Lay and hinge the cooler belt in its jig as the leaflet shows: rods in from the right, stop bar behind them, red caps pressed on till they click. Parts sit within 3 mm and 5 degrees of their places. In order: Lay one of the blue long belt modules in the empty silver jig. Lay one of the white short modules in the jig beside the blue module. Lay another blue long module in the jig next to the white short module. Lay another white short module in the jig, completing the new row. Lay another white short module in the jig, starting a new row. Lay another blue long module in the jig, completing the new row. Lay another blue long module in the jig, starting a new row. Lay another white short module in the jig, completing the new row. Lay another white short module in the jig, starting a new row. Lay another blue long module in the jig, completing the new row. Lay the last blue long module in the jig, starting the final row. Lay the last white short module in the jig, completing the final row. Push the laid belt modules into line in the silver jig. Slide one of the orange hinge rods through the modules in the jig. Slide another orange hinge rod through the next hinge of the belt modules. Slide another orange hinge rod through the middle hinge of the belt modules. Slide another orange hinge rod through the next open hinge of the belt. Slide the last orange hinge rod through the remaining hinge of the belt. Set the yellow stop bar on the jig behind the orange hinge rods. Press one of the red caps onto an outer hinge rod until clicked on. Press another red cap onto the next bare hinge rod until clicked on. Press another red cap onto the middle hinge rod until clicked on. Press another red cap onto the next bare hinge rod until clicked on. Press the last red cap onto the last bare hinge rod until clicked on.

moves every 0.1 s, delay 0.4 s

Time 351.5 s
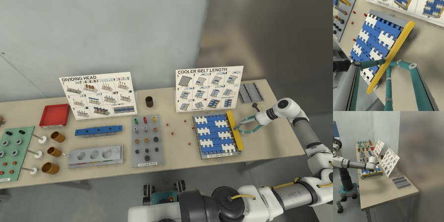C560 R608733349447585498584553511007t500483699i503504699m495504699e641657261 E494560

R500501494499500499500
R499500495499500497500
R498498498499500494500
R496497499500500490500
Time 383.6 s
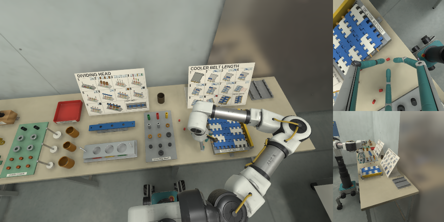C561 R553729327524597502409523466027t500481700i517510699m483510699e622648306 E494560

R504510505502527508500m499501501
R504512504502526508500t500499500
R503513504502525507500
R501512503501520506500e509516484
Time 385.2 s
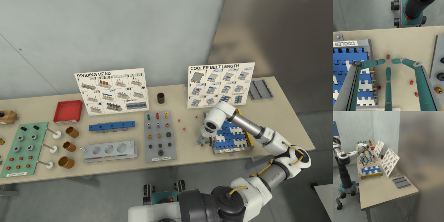C561 R555739332500600500412500547022t500482700i515509699m485509699e630680288 E494560

hold
hold
hold
R498503499
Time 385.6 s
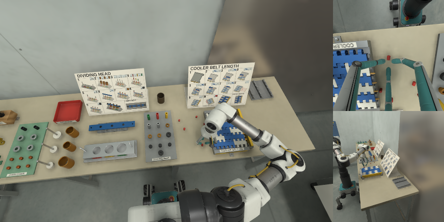C560 R555740332500600500412500548022t500482700i515509699m485509699e629683287 E494560

R498508500
R497514500500501500500
R498517500
R498515500
R499511499
R499506499
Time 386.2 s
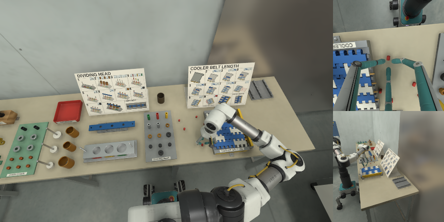C560 R555742332500600500412500548022t500482700i515509699m485509699e629683287 E494560

R499503499
hold
Rt500503500i498499500m502499500
Rt500505500i496498500m504498500
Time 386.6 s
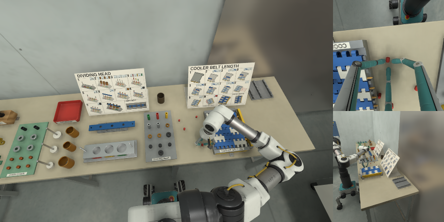C560 R555747332500600500413500549022t500482700i515509699m485509699e629685286 E494560

hold
Rt500505500i496498500m504498500
Rt500505500i497498500m504498500
Rt500501500i501500500m504498500
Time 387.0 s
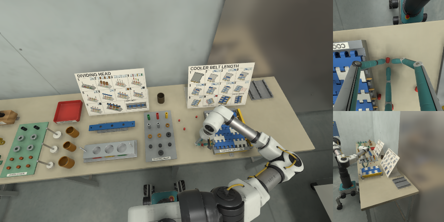C560 R555748333500600500413500549020t500484700i514509699m486508699e629685287 E494560

Rt500499500m504498500
Rm504498500
Rm503498500
Rm503498500
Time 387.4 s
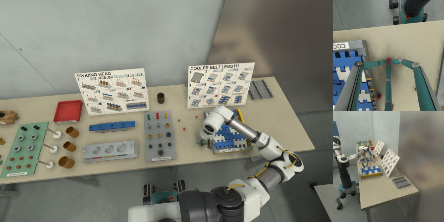C560 R555748333501600500413500549011t500488700i511507699m491505699e629685287 E494560

Rt500502499i498499499m501499499
Rt500506498i493496498m504497498
Ri494496498m505497498
hold
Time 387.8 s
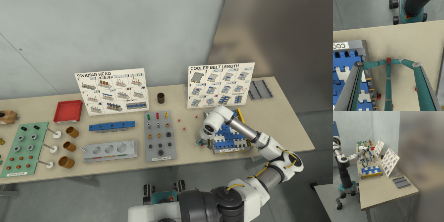C560 R555748333500600500413500549009t500488699i512507699m495503699e629685287 E494560

Ri496495499
Rm502499499
hold
hold
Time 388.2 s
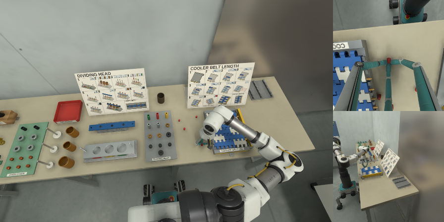C560 R555748333500600500413500549004t500489699i511507698m498501698e629685287 E494560

R499496499
R499492499500499500500
R499487498500496500500
R499484498500491500500t500502500i497496499m501500500
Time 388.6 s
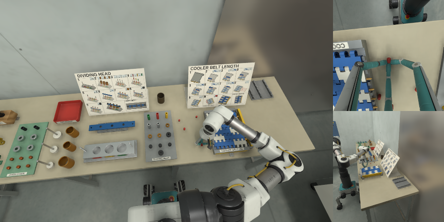C560 R555748333500600500413500549004t500489699i511507699m499501698e629685286 E494560

R500484498500482499500
R500486499500474499500i496496498
R501490499500466499500t500504499i496495498m502499499
R501493498500462499500
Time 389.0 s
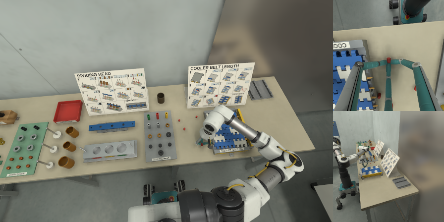C560 R555745332500600500412500547004t500489699i511507699m499501698e629684287 E494560

R502495498500460499500
R502495498500459499500
R501495498499458499500
R501495498499458499500
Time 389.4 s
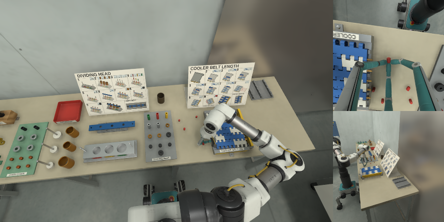C560 R555741332501600500402501519004t500489699i511507699m499501698e629682287 E494560

R501495498499458499500
R502495498499459499500
R502495498499459499500
R501496498499460499500
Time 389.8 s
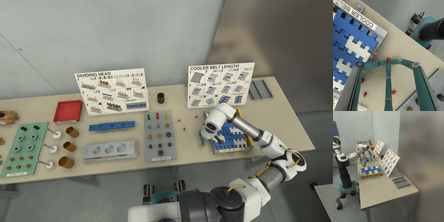C560 R556740332502600500404502472004t500489699i511507699m499501698e630681287 E494560

R502499499499463499500
R504502499499468499500
R507506499500477499500m501498500
R509508499500486499500
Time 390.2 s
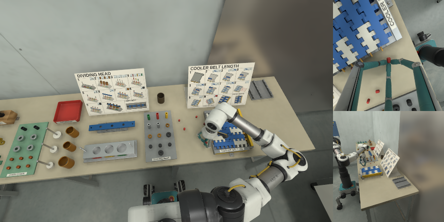C560 R557739332503600500428502431004t500489699i511507699m499501698e630680287 E494560

R508507499
R505504499
R502502500
hold
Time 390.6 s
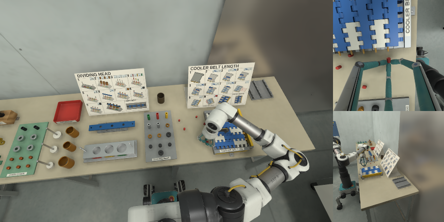C560 R559740332504600500456502410004t500489699i511507699m499501698e631678285 E494560

R500499499500500500500
hold
hold
R499499499
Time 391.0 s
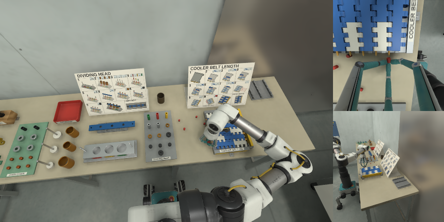C560 R561742332504600500459502409004t500489699i511506699m499500698e632678284 E494560

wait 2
R500499499
R501499498500500501500
R503499498
R504499498
R505499499
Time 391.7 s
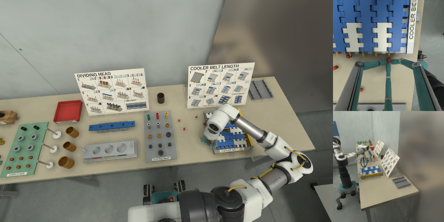C560 R561742332504600500459502409004t500489699i511506699m499500698e632678284 E494560

R506499500
R506499500500499500500
R507499499500496500500
R506499499500492500500
